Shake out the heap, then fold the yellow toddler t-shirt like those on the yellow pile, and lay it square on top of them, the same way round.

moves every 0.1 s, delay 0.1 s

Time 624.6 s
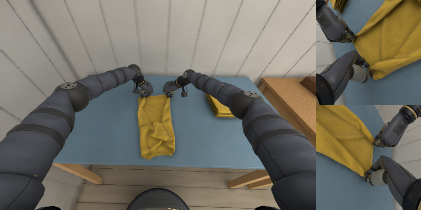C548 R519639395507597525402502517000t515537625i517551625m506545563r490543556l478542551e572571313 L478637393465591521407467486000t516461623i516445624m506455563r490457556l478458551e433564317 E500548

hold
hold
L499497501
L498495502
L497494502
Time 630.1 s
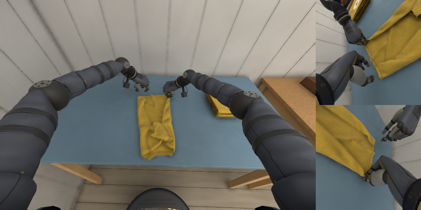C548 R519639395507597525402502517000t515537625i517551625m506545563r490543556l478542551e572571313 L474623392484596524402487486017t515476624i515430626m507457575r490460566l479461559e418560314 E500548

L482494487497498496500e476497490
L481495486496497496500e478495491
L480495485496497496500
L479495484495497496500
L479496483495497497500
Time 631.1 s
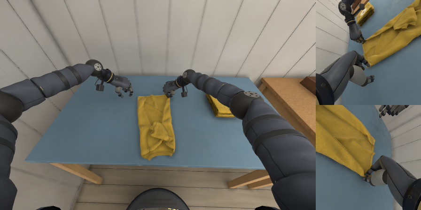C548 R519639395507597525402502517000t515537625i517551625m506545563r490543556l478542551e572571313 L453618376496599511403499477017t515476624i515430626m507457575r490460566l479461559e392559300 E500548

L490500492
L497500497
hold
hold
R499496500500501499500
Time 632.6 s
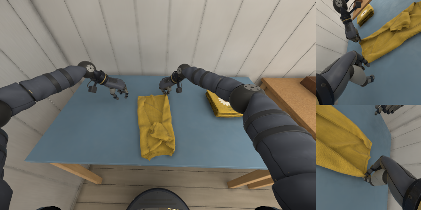C548 R514631395513596526402509518000t515537625i517551625m506545563r490543556l478542551e570565315 L448618372497600508403500475017t515476624i515430626m507457575r490460566l479461559e388559297 E500548

hold
hold
hold
R496499500500500499500
R492497500500500498500
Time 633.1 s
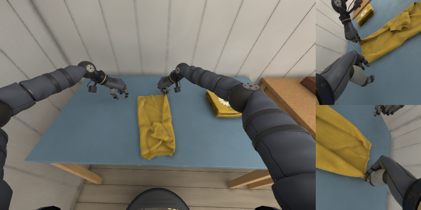C548 R512630395514595526402510518000t515537625i517551625m506545563r490543556l478542551e569565315 L448618372497600508403500475017t515476624i515430626m507457575r490460566l479461559e388559297 E500548

R489496500500500497500
R489497500501500497500
R490498499501501497500
R491499499502502497500
R491500500502503497500
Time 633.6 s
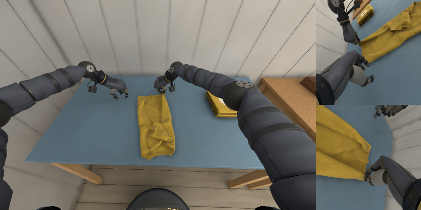C548 R507629395520594527403515519000t515537625i517551625m506545563r490543556l478542551e564563316 L448618372497600508403500475017t515476624i515430626m507457575r490460566l479461559e388559297 E500548

R492501500502503498500
R492502499503503498500
R492502499503504497500e494493501
R493502499503504497500e492491502
R492502499503504497500
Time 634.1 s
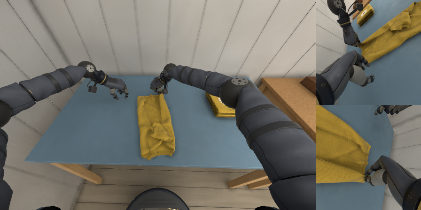C548 R503630395526592530405518526000t515537625i517551626m506545563r490543556l478542551e561560316 L448618372497600508403500475017t515476624i515430626m507457575r490460566l479461559e388559297 E500548

R492503499502503497500
R492503499502503497500
R492505499502502496500
R491507499501501496500
R492509499501500496500
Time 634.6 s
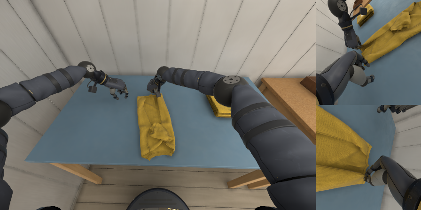C548 R499632395533589532408523532000t515537625i517551626m506545563r490543556l478542551e555559317 L448618372497600508403500475017t515476624i515430626m507457575r490460566l479461559e388559297 E500548

R492509499501500496500
R492509499501500497500
R493508499500500497500
R496505499
hold
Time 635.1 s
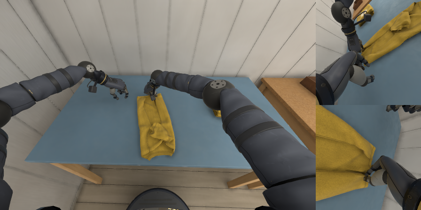C548 R495637394539586532410529532000t515537625i517551626m506545563r490543556l478542551e547562316 L448618372497600508403500475017t515476624i515430626m507457575r490460566l479461559e388559297 E500548

hold
hold
R502501500
R504501500e506506500
R505501500e507506500
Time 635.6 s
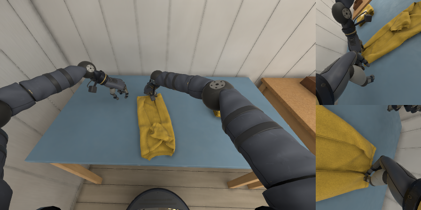C548 R495637394539586532410529532000t515537625i517551626m506545563r490543556l478542551e547562316 L448618372497600508403500475017t515476624i515430626m507457575r490460566l479461559e388559297 E500548

R505501500e506505500
hold
hold
hold
hold
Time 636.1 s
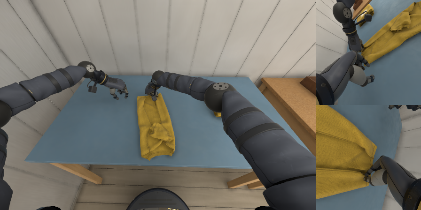C548 R497637394539586532410529532000t515537625i517551626m506545563r490543556l478542551e549564316 L448618372497600508403500475017t515476624i515430626m507457575r490460566l479461559e388559297 E500548

hold
Rt502514495i502490496m500499503r500499502l500500501
Rt501499498i500506500m500498507r500498506l500499503
Rt500488499i498516500m500499507l501497506
Rt500485499i498518499m500499508r500499508l501498507
Rt500487500m500500505
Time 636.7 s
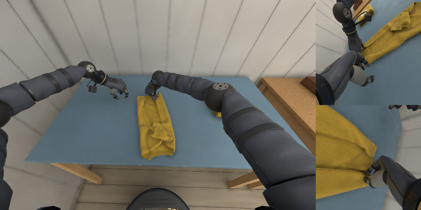C548 R497637394539586532410529532004t515533624i516560625m506544569r490541561l479539555e549564316 L448618372497600508403500475017t515476624i515430626m507457575r490460566l479461559e388559297 E500548

Rt500495500i499506500r500499503
Rm500501502r500500501l500500501
Rm500500501
Ri500499500
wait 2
R496499500500500501500
R492498500500500502500
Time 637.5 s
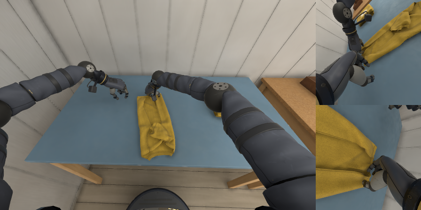C548 R497637394539586532410529532017t515524624i515570625m506543574r490540566l479539559e549564316 L448618372497600508403500475017t515476624i515430626m507457575r490460566l479461559e388559297 E500548

R492495500500500503500
R496493500500500504500e506503500
R500490501500500506500
R501489500499500506500
R501487501499500505500
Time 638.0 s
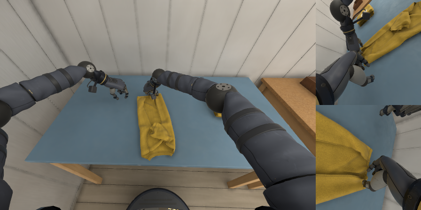C548 R494634395532589532408522532017t515524624i515570625m506543574r490540566l479539559e551565316 L448618372497600508403500475017t515476624i515430626m507457575r490460566l479461559e388559297 E500548

R499486500499500505500
R500486500499500504500
R501487500499500504500
R500492500
hold
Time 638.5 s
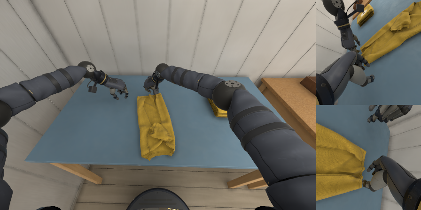C548 R494627395525592531406515532017t515524624i515570625m506543574r490540566l479539559e555563316 L448618372497600508403500475017t515476624i515430626m507457575r490460566l479461559e388559297 E500548

hold
R500500500
L500499500
R501495500e501494500 L501494500e500492500
R501486500e501486500 L501486500e500484500
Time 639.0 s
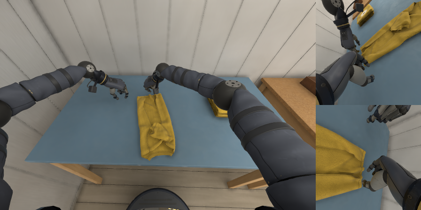C548 R493627395525592530406515532017t515524624i515570625m506543574r490540566l479539559e556563316 L448618372497600508403500475017t515476624i515430626m507457575r490460566l479461559e388559297 E500548

R500479500e501480500 L500479499e500480499
R500477499e501479500 L500476499e499480499
R500479499e501481500 L500479499e499481499
R500483500e500483500 L500484500e500482500
R500491500e498487499 L500492500e501487500
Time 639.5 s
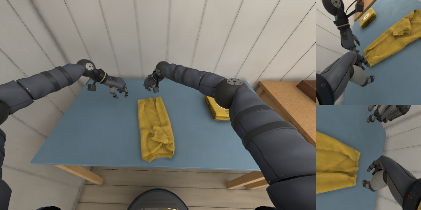C548 R493625395525592531406515532017t515524624i515570625m506543574r490540566l479539559e556562317 L448616372497600508403500475017t515476624i515430626m507457575r490460566l479461559e388558297 E500548

L500497501e501495500
Le501499501
hold
L500499500
L500499499
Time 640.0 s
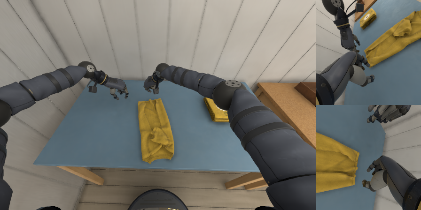C548 R493627395525592531406515532017t515524624i515570625m506543574r490540566l479539559e556563316 L448618372497600508403500475017t515476624i515430626m507457575r490460566l479461559e388558297 E500548

R504499495499502501500 L502500494499498499500
R510499490498504503500 L504501488498495498500
R515499486497505504500 L505502483498492498500
R517499483496506505500 L507501480498491498500
R518499480495507506500 L508502479497491498500
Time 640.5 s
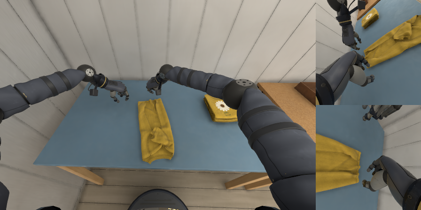C548 R498627390522594526408512537017t515524624i515570625m506543574r490540566l479539559e563562316 L450619366499600506406501467017t515476624i515430626m507457575r490460566l479461559e385558294 E500548

R518499479495508506500 L508503478496491498500
R518499477495508506500 L509504476496490498500e490494489
R519499475494508506500 L510505475496489498500e491493490
R519499472493509507500e533495490 L511506474496488497500e492495490
R518500471493509507500 L512507473496488497500
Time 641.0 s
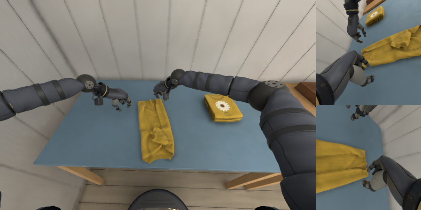C548 R507626377514598514413505550017t515524624i515570625m506543574r490540566l479539559e582560312 L455621353503600499414502450017t515476624i515430626m507457575r490460566l479461559e379556288 E500548

R516500469494509507500 L513507471496488497500
R514500468494509507500 L513508471496487497500
R512500466493510508500 L513508471495487497500
R510500465493510508500 L515509471495487497500
R508502464493510507500e522502485 L515510471496485497500
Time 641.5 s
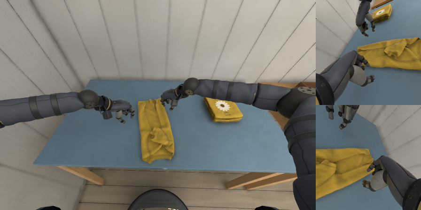C548 R515626359501600501423500564017t515524624i515570625m506543574r490540566l479539559e599560304 L462625338509599492428501431017t515476624i515430626m507457575r490460566l479461559e375555283 E500548

R506504464494511506500 L514511471497484496500
R505506463495511506500 L514511472497483496500
R504509462495511506500 L515511472498483496500
R504512462495511506500 L517512474498483496500
R504513462496511506500 L517513475498484496500
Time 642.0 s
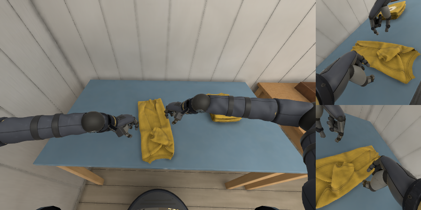C548 R517630338488599493438498579017t515524624i515570625m506543574r490540566l479539559e611564295 L470631322518598492452501412017t515476624i515430626m507457575r490460566l479461559e375564281 E500548

R504514464496511505500 L516513476499485496500
R503516465496510505500 L515512477499486496500
R502515466496509505500e509516482 L514512479498487496500e512524504
R501515467497508504500e508515483 L513512480498487497500e513523505
R501514470497507504500 L513511482499488497500
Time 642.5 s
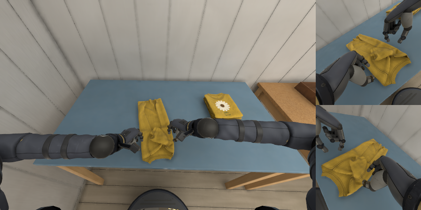C548 R518637319477597490455498589017t515524624i515570625m506543574r490540566l479539559e617575284 L479638310528596495478501403017t515476624i515430626m507457575r490460566l479461559e379578281 E500548

R501513473497507504500 L512510483499490497500
R501508481498505502500 L508507489499493498500
R500503492
hold
L500500500
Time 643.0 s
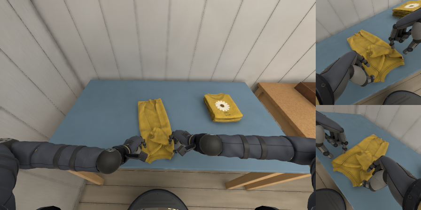C548 R518642309472595489463499593017t515524624i515570625m506543574r490540566l479539559e620581277 L483642304532595497491500400017t515476624i515430626m507457575r490460566l479461559e385588282 E500548

Rt500498500i500502500 Lt500502500i500498500
R499502498499500501500 L501503497
R497505495499501503500 L502506495500499498500
R496509494499502503500 L503510496500498497500
R497511496498502503500 L502512497500498497500
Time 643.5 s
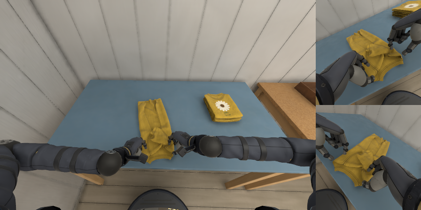C548 R517643308469594488463500593020t515522624i515571625m506543574r490540566l479539559e619582276 L484643302533594497492500400020t515478624i515429626m507457575r490460566l479461559e385589281 E500548

R498512497 L501512498
R500511499500501501500 L500511499
R500508500 L500508500
hold
R500501499
